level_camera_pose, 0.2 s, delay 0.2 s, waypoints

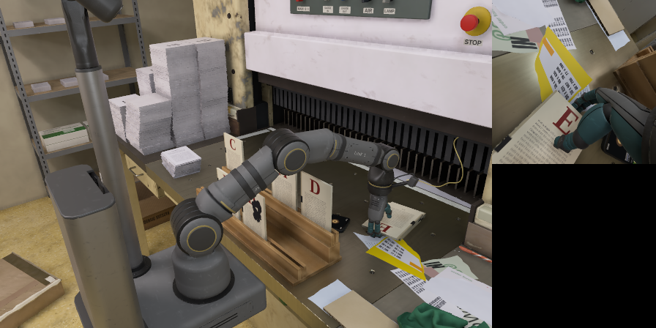R 354 665 962, 39 84 38, -60 54 -58, 55, tips 13 6 105, 18 73 106, 4 73 105. Base. Camera 1565, -3 42 91, 100 6 0
R589666490539584538440554442055t500500500i500500500m500500500 B500500500

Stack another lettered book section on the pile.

R587666489541581540442558443055 B501501501
